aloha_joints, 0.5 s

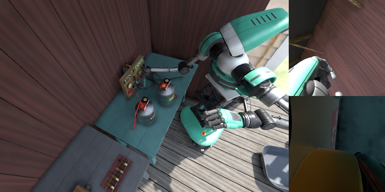R joints 33 13 16 67 27 -66 149, 660 -388 834, 95 17 -25, -26 3 -97, 0, tips 10 38 103, 18 60 109, 6 45 63, -10 43 56, -22 42 51. L joints 99 99 -65 119 93 -23 10, 496 338 1339, 78 -27 -57, -53 19 -82, 14, tips 17 -27 106, 17 -68 107, 7 -44 74, -10 -40 66, -22 -39 59. Torso joints 285. Base. Camera 747 514 1898, -10 -58 -81, -94 33 -11
[1.732, 1.724, -1.143, 2.083, 1.627, -0.407, 0.172, 0.15, 0.017, -0.027, 0.106, 0.017, -0.068, 0.107, 0.007, -0.044, 0.074, -0.010, -0.040, 0.066, -0.022, -0.039, 0.059, 0.570, 0.234, 0.280, 1.171, 0.465, -1.150, 2.607, 0.00, 0.010, 0.038, 0.103, 0.018, 0.060, 0.109, 0.006, 0.045, 0.063, -0.010, 0.043, 0.056, -0.022, 0.042, 0.051, 0.285, 0.000, 0.000, 0.000]

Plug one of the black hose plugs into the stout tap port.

[1.730, 1.713, -1.140, 2.081, 1.605, -0.410, 0.191, 0.15, 0.017, -0.026, 0.106, 0.017, -0.068, 0.107, 0.006, -0.044, 0.074, -0.010, -0.041, 0.066, -0.021, -0.039, 0.059, 0.620, 0.253, 0.279, 1.099, 0.466, -1.131, 2.584, 0.00, 0.021, 0.058, 0.091, 0.024, 0.034, 0.090, 0.006, 0.045, 0.063, -0.010, 0.043, 0.056, -0.022, 0.042, 0.051, 0.285, 0.000, 0.000, 0.000]
